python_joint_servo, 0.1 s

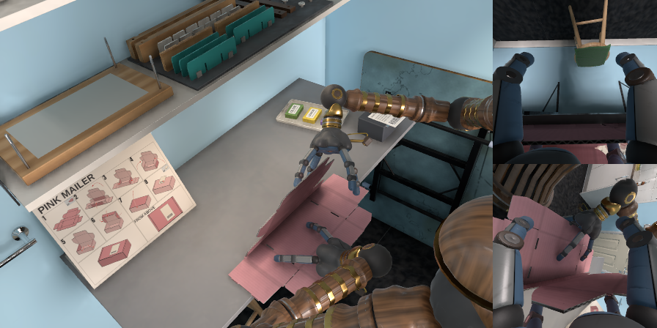R joints 76 52 -88 113 106 -91 -21, 497 -186 1034, -27 74 -62, 59 64 50, 195, tips 0 -110 179, 109 0 179, 0 110 179, -109 0 179. L joints 30 59 -131 127 -4 -94 59, 482 -21 855, 71 -12 -70, -35 79 -50, 195, tips 0 110 179, 109 0 179, -2 -114 177, -112 -2 178. Torso joints 418. Base. Camera 146 607 1940, 47 -57 -67, -83 -54 -13
right.servo_j([1.318, 0.914, -1.530, 1.967, 1.842, -1.588, -0.362])
right.gripper.move(0.195)
right.move_thumb(0.000, -0.110, 0.179)
right.move_index(0.109, 0.000, 0.179)
right.move_middle(0.000, 0.110, 0.179)
right.move_ring(-0.109, 0.000, 0.179)
left.servo_j([0.518, 1.024, -2.294, 2.222, -0.075, -1.645, 1.026])
left.gripper.move(0.195)
left.move_thumb(0.000, 0.110, 0.179)
left.move_index(0.109, 0.000, 0.179)
left.move_middle(-0.002, -0.114, 0.177)
left.move_ring(-0.112, -0.002, 0.178)
torso.move(0.418)
base.move(0.000, 0.000, 0.000)

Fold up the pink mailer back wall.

right.servo_j([1.330, 0.934, -1.575, 2.049, 1.749, -1.607, -0.405])
right.move_middle(0.000, 0.109, 0.179)
right.move_ring(-0.103, -0.003, 0.181)
left.servo_j([0.512, 1.020, -2.273, 2.207, -0.006, -1.640, 0.997])
left.gripper.move(0.189)
left.move_thumb(0.000, 0.110, 0.178)
left.move_index(0.110, 0.000, 0.179)
left.move_middle(0.016, -0.084, 0.185)
left.move_ring(-0.094, 0.010, 0.184)
torso.move(0.416)
